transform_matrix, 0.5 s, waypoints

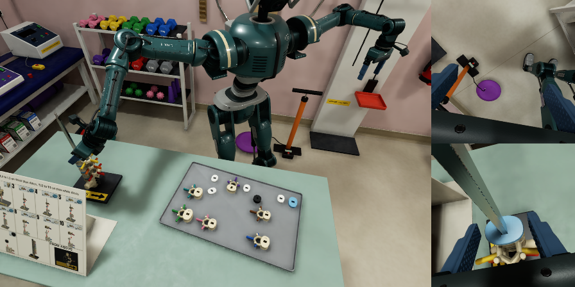R 83 -800 206, -45 -55 -71, -77 64 0, 61. L 293 469 313, 1 0 -100, 0 -100 0, 110. Base. Camera 820 -666 840, -61 36 -70, 49 87 2
right matrix: -0.449 -0.771 -0.451 0.083 -0.544 0.637 -0.547 -0.800 0.709 0.000 -0.705 0.206; gripper: 0.061
left matrix: 1.000 0.005 0.009 0.293 0.005 -1.000 -0.002 0.469 0.009 0.002 -1.000 0.313; gripper: 0.110
base: 0.000 0.000 0.000

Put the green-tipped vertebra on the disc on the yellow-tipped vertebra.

right matrix: -0.396 -0.824 -0.405 0.118 -0.577 0.566 -0.589 -0.752 0.714 0.000 -0.700 0.263
left matrix: 1.000 0.005 0.009 0.294 0.005 -1.000 -0.002 0.469 0.009 0.002 -1.000 0.313
